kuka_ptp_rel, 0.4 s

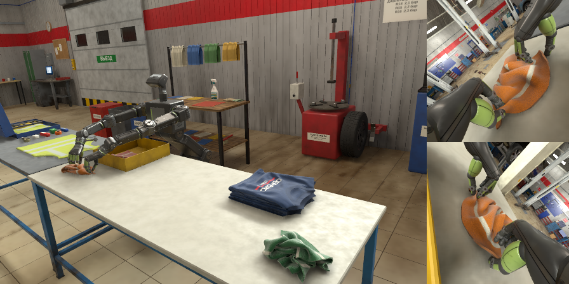R joints 82 16 -84 36 94 -41 -26, 740 -135 19, 19 0 -98, 78 61 15, 33, tips 14 22 125, 21 70 126, 4 70 126, -13 70 122, -28 72 110. L joints 81 -5 -61 7 88 -38 -38, 761 42 22, 22 -14 -97, -81 53 -26, 2, tips 15 -33 124, 21 -49 125, 9 -51 127, -12 -47 122, -27 -49 109. Torso joints 306. Base. Camera 1744 1848 729, -75 -60 -29, -61 79 -6

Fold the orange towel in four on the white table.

R: PTP_REL {A1 0.04, A2 -2.01, A3 0.92, A4 -3.45, A5 0.77, A6 -0.42, A7 -2.19}
R: GRIP(0.0)
R: SET_thumb({thumb_x 3.3, thumb_y 32.2, thumb_z -13.1})
R: SET_index({index_x -1.1, index_y -17.5, index_z -5.4})
R: SET_middle({middle_x 0.6, middle_y -10.4, middle_z -3.4})
R: SET_ring({ring_x 0.0, ring_y -3.4, ring_z 0.2})
R: SET_little({little_x -0.2, little_y -4.7, little_z 0.1})
L: PTP_REL {A1 0.05, A2 -0.03, A3 0.01, A4 -0.03, A5 0.00, A6 -0.02, A7 -0.02}
L: GRIP(0.0)
